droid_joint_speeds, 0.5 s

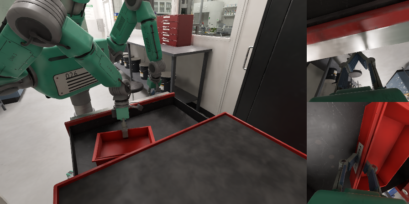R joints 125 -7 46 114 -79 -53 61, 396 -59 29, 22 -25 -94, 64 -69 33, 5. L joints 144 -2 3 130 -14 -32 -12, 316 297 58, -28 15 -95, -48 -88 0, 0. Torso joints 306. Base. Camera 777 -427 486, -46 74 -49, 85 52 -1

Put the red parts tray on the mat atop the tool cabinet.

[0.25, 0.16, 0.26, 0.08, 0.27, -0.23, -0.17, 1.00, 0.00, 0.00, 0.00, 0.00, 0.00, 0.00, 0.00, 1.00, 0.001, 0.000, 0.000, 0.000]
